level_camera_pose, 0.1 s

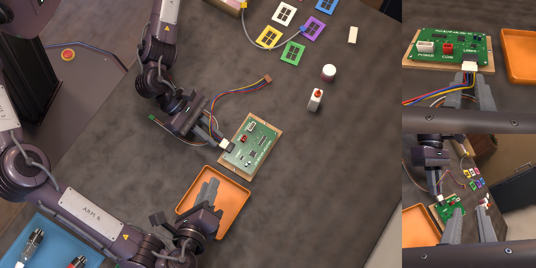R 30 1376 408, 29 31 90, 54 -83 11, 20. L 46 1536 578, 72 51 -48, -55 -1 -84, 16. Camera 1561, 1 93 36, 100 -1 0
R507844352529531590554417511020 L511884395572551452445499416016

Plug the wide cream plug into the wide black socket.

L513884393572551452445499416016
